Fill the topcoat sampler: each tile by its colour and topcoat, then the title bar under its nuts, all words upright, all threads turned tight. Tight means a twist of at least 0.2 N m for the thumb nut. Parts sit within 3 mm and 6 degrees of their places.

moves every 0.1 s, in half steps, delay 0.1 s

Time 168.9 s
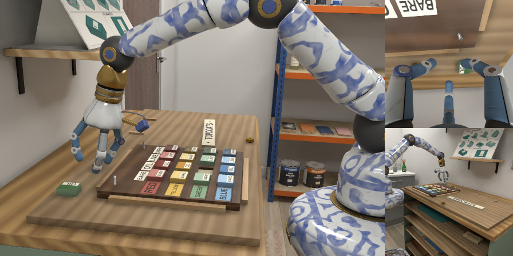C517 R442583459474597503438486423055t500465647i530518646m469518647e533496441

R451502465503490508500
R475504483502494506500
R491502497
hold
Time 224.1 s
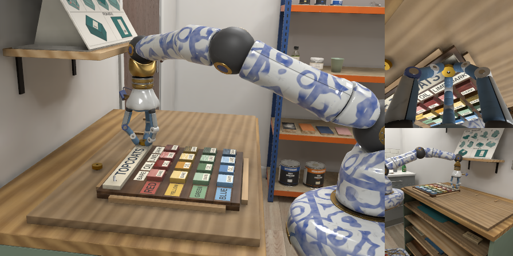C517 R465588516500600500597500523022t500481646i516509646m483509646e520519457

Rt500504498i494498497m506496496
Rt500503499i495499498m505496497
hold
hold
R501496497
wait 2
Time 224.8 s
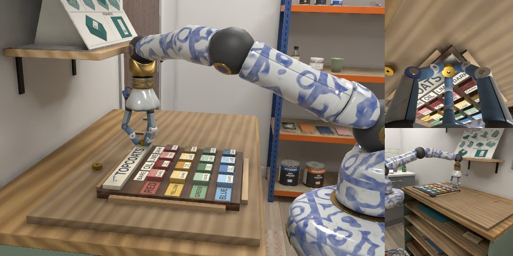C517 R465588516500600500598500519022t500481646i516510646m483509646e520519457

R500498500500490500500t500502499i496498498m504497498
R500498500500474500500t500501499i499499499m501499499
R500496500498438501500t500499500i501500500m500501500
R500494500498402501500t500499500i502501500m499501500e506492506
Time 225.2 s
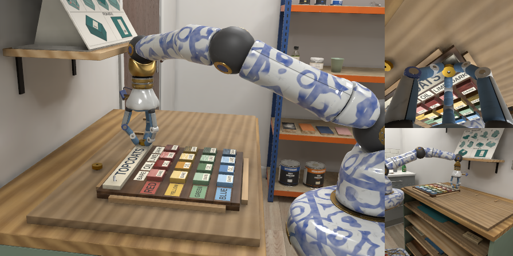C517 R465588516500600500594500533023t500481646i517510646m482509646e520519457

R501496502499384503500t500498500i502501500m499502500
R500500500499382503500t500497500i502501500m498502500
R500500500498382501500t500497500i502501500m498502500
R502500499500380500500t500497500i502501500
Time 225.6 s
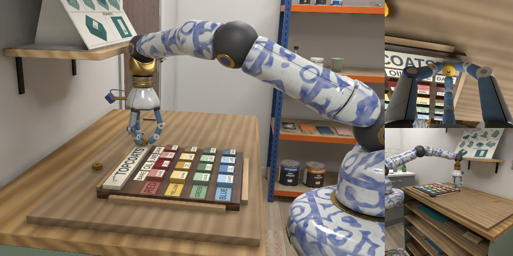C517 R465587516500600499538501593028t500478646i519511646m481511646e522516459

R501500502499380503500i502501500m498501500
R500498500499382503500e508490509
R500498500498382501500
R502500499500380500500i501500500
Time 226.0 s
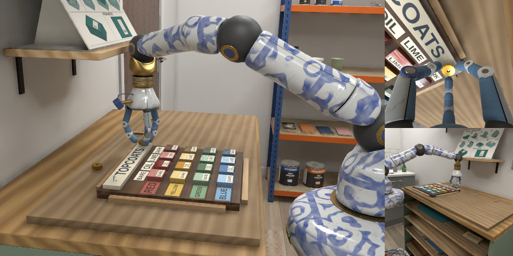C517 R465587516500600500452500588033t500476646i521512646m479512646e524513462

R500500500498380501500
R500500500498382501500
R500500500499382503500e508490509
R502500499499382503500
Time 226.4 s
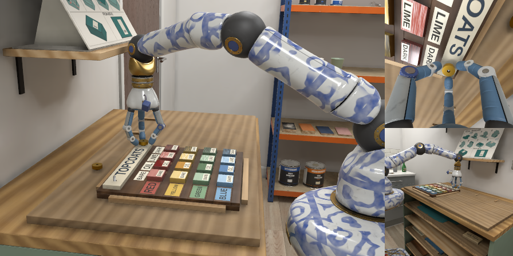C517 R465587516500600500402500517033t500476646i521512646m478512646e526511465

R502498499500380500500
R498498501500380500500
R500500500498382501500
R500500500498382501500t500501500i498499500m502499500
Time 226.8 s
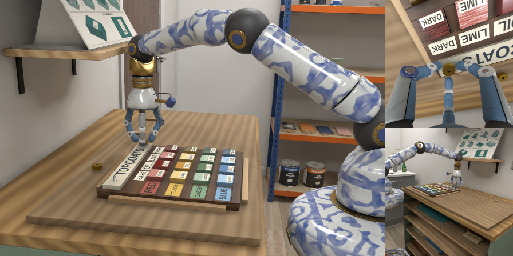C517 R465587516500600500425500434033t500476646i521512646m478512646e528510468

R500500500498382501500t500503500i496498500m504498500
R500502500499382503500e508494512
R500502500499382503500t500503500i496498500m504498500
R502500499500390500500t500503501i496498500m504498500
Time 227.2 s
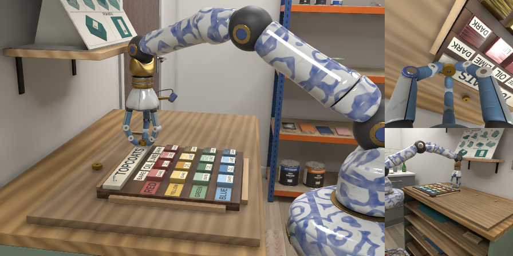C517 R465588516500600500503500400027t500478646i518511646m482510646e531508472

R501500502500440500500t500503501i501500500
R500500500500500500500t500499500i499499500m501500500
R500500500500558500500t500502498i496497497m505497497
R500500500500598500500t500505497i492495496m508495496
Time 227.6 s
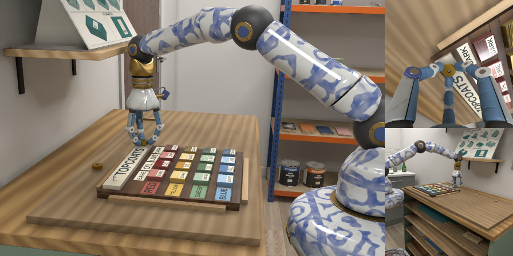C517 R465588516500600500531500405025t500479647i518510647m483510647e532508473

R500500500502616499500i491496496
R500498500502620499500t500505498i491496496m508495496
R500498500502620499500e486508478
R500498500501620497500
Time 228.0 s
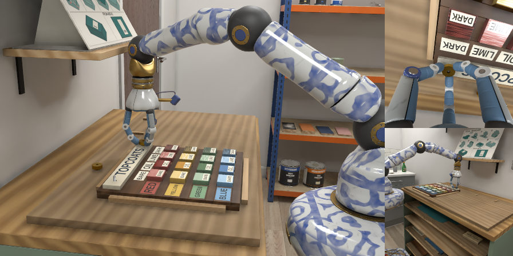C517 R465588516500600500448500414022t500481646i517508646m485510646e530508470

R500498500501618497500i491497496
R501500502500618500500m507494496
R501498502502620499500
R500498500502620499500i490498496
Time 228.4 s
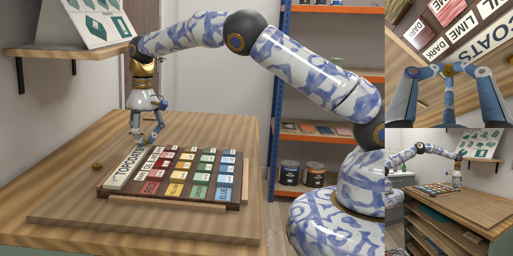C517 R465588516500600500401500486021t500481645i517508646m485510646e527510467

R500498500502618499500e488510482
R502498499500618500500
R500498500499620498500
R501498502501620497500
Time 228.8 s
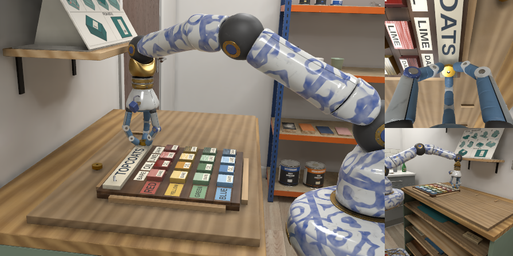C517 R465588516500600500427500568021t500481646i516508646m484510646e525512463

R501498502502618499500
R502498499502618499500e488512482
R502498499502620499500
R500498500502618499500
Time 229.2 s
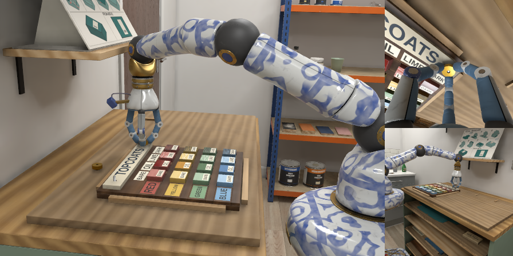C517 R465588516500600500507500600021t500481646i516508646m484509646e523515460

R502498499500618500500
R502498499499620498500
R500498500501620497500e491518489
R500498500502610499500
